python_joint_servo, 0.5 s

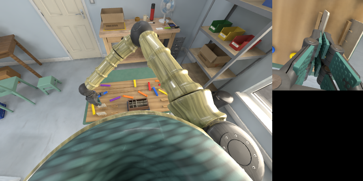R joints 99 -2 56 104 -89 -55 20, 537 217 112, 0 0 -100, -99 13 0, 2. Torso joints 833. Base. Head -15 57. Camera 118 -18 849, 53 -14 -83, -26 -97 0
arm.servo_j([1.724, -0.032, 0.978, 1.809, -1.551, -0.959, 0.351])
arm.gripper.move(0.002)
torso.move(0.833)
base.move(0.000, 0.000, 0.000)
head.move(-0.264, 0.987)

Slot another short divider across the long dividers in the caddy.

arm.servo_j([1.800, 0.118, 0.958, 1.984, -1.558, -0.940, 0.733])
arm.gripper.move(0.000)
